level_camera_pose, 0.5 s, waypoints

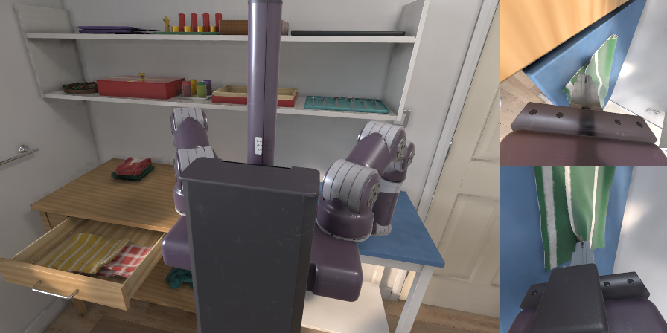R 411 705 952, -16 57 81, -14 -82 55, 2. L -88 712 1008, 52 58 63, 37 -82 45, 2. Base. Camera 1537, 0 42 91, 100 -1 0
R603676488484557581486418555002 L478678502552558563537418545002 B500500500

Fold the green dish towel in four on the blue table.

R602677486484557581486418555000 L478679502552558563537418544000
